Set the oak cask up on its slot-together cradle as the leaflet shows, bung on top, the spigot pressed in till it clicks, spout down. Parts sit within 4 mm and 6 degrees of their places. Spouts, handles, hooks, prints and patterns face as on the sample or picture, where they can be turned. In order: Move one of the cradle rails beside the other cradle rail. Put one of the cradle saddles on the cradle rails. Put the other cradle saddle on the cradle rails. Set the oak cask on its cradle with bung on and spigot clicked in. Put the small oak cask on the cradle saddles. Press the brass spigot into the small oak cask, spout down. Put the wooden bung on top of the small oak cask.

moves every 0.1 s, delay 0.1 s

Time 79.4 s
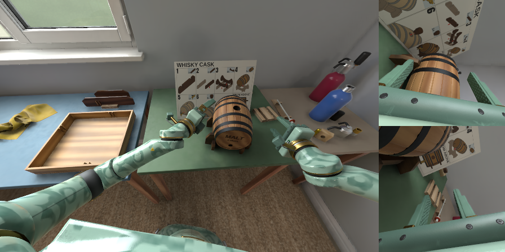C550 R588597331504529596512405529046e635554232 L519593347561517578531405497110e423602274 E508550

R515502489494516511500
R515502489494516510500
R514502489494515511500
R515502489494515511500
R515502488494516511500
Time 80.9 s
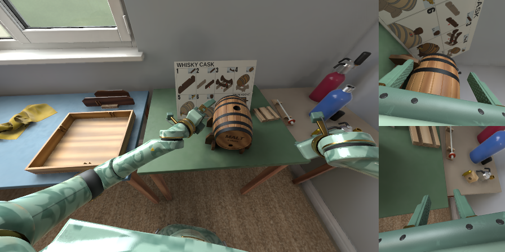C550 R611601313541572556581443513046e636550229 L519593347561517578531405497110e423602274 E508550

R512502487493515511500
R513502487494515511500
R512502487494515511500
R512502487494516510500
R511501487494515510500
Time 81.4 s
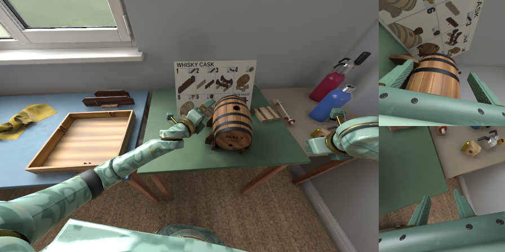C550 R617602306539585536592461494046e637547227 L519593347561517578531405497110e423602274 E508550

R511501487494515511500
R511501487494515511500
R511501487494516511500
R511501488494515511500
R510501488494515511500
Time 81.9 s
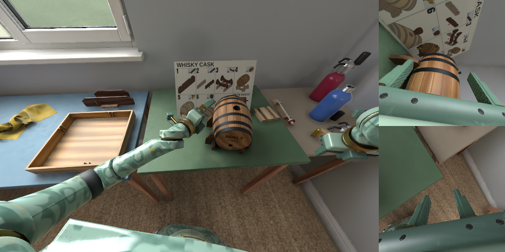C550 R623603300528594516593477471046e637544225 L519593347561517578531405497110e423602274 E508550

R510501487493515511500
R510501487493515511500
R510501488494515511500
R510500488494515510500
R510500488494515510500
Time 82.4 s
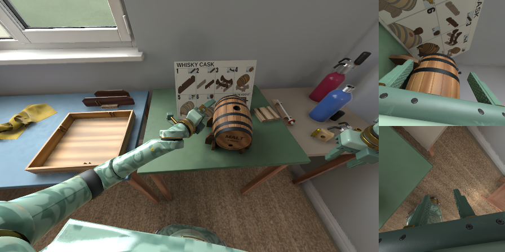C550 R629604293511599500585490448046e637543223 L519593347561517578531405497110e423602274 E508550

R509500488494516511500
R509500489494516511500
R510500489494515511500
R510500489494515511500
R509500489494515511500
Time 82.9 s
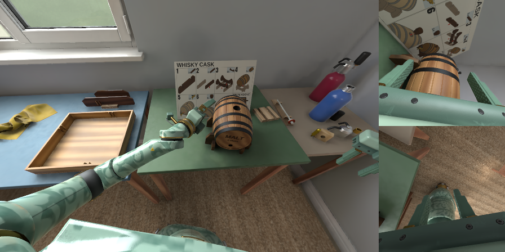C550 R634604287490599488568499427046e638542222 L519593347561517578531405497110e423602274 E508550

R509499489494515510500
R509499489494515510500
R510499489494515511500
R509499490494514511500
R508499491495513509500
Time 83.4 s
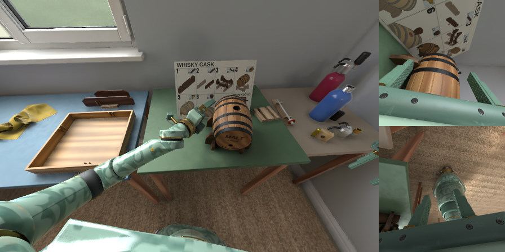C550 R639604282467593484546501411046e638542222 L519593347561517578531405497110e423602274 E508550

R506499493496510507500
R504499495497507505500
hold
hold
R500499500
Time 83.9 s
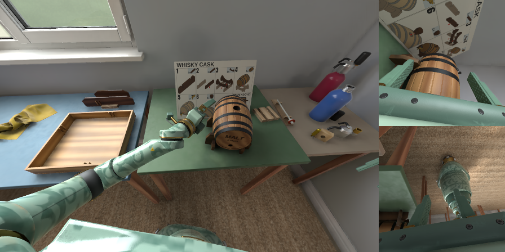C550 R641604279456588484533499406046e637543222 L519593347561517578531405497110e423602274 E508550

hold
hold
B502496506
B506490516
B510482529
L501501501 B514475539
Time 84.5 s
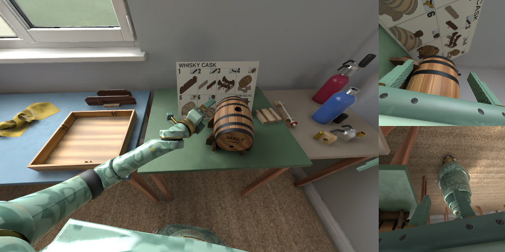C550 R641603280456588484534500406046e637543221 L519593347561517578531405496110e423603275 E508550

B519468550
R500500500500501500500 B523462559
B526457567
B528454574
B530451579
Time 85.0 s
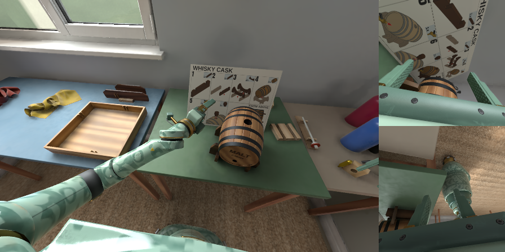C550 R641604280456588484533500406046e635543218 L519593347561517578531405497110e422602275 E508550

B531450581
B532450581
B532450580
B531451578
B528454573
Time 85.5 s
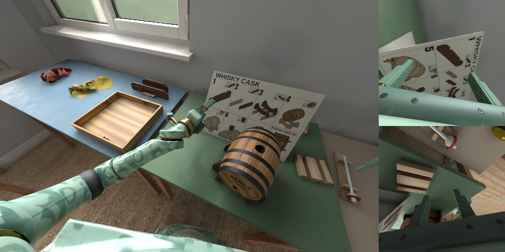C550 R641604279456588484533499406046e635543217 L519593347561517578531405497110e422602275 E508550

B526458567
B523463559
B519469550
B514474540
B510481529
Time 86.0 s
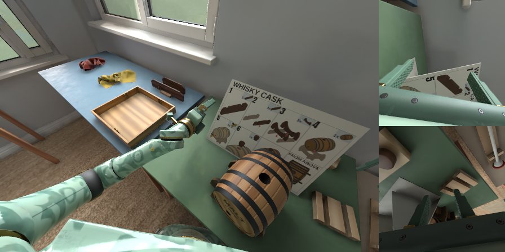C550 R641604279456588484533499406046e636543219 L519593347561517578531405497110e422602274 E508550

B506489517
hold
hold
hold
hold
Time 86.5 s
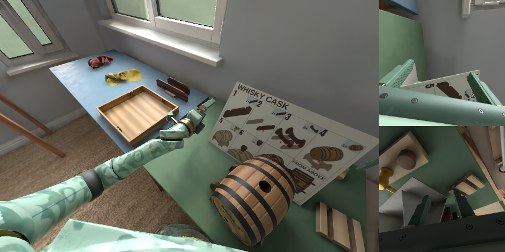C550 R641603280456588484533499406046e638543222 L519593347561517578531405496110e423602274 E508550

hold
hold
hold
E495500
E476499
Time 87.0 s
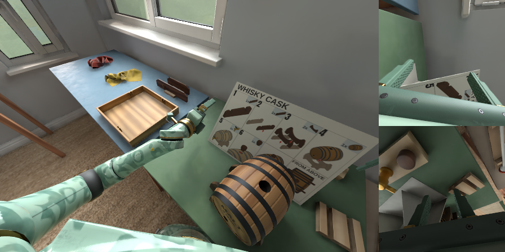C550 R641604280456588484533499406046e638543222 L519593347561517578531405497110e423602274 E508550

E446497
E411494
E381493
E363492
E360492
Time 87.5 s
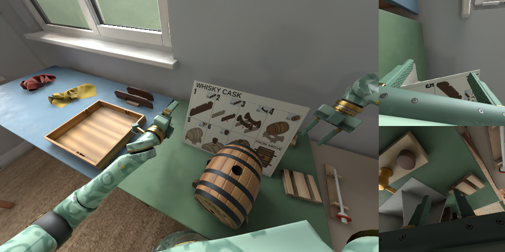C549 R612604327465588469565499424046e630543273 L474593346528517595530405508110e411603242 E486549

E371492
E396493
E431496
hold
hold
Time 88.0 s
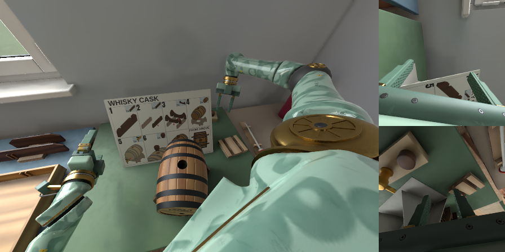C547 R540605372487588455596499472046e584544336 L414594312472517594521405523110e418604191 E453547

hold
hold
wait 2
R495498503501498500500
R489496507503497500500
R479494514505494500500
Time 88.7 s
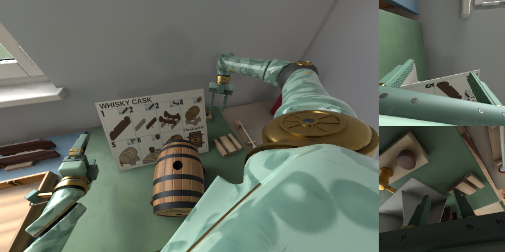C547 R535605374489589455597500476046e580545339 L411594309469517594520405524110e419604188 E452547

R472492519506491500500
R465491521507489500500
R462493520509489500500
R462497516510489499500
R463501511510490498500
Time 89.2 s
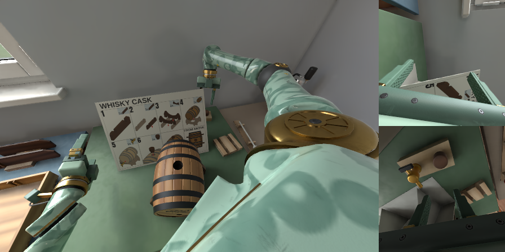C547 R520601383495593464600502491046e566548345 L411594309469517594520405524110e419604188 E452547

R471503507507493499500
R481502504505495499500
R492501502
hold
hold
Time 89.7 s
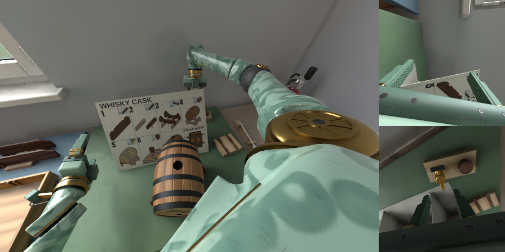C547 R507602387501597474600500503046e555550347 L411594309469517594520405524110e419604188 E452547

hold
hold
R500504499
R501511499
R502520499
R502527500
